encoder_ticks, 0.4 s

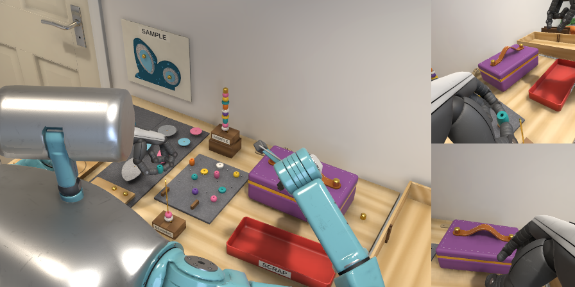R joints 65 58 -33 131 57 -87 86, 513 -216 221, 17 47 -87, 94 -34 0, 13, tips 15 27 124, 16 67 126, 6 44 74. L joints 49 30 -23 130 64 -93 47, 436 78 170, -21 -45 -87, -91 42 0, 3, tips 17 -33 106, 18 -59 108, 7 -44 66. Torso joints 227. Base. Camera -341 -551 1026, 68 41 -61, 52 -85 0
2788,2706,1668,3537,2701,1056,3021,13,15,27,124,16,67,126,6,44,74,2610,2385,1782,3528,2771,991,2579,3,17,-33,106,18,-59,108,7,-44,66,227,0,0,2048

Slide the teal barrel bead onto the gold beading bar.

2788,2706,1668,3537,2701,1056,3021,13,15,27,124,15,67,126,6,44,74,2606,2363,1756,3550,2738,995,2608,0,18,-35,105,18,-57,107,6,-44,66,227,0,0,2048
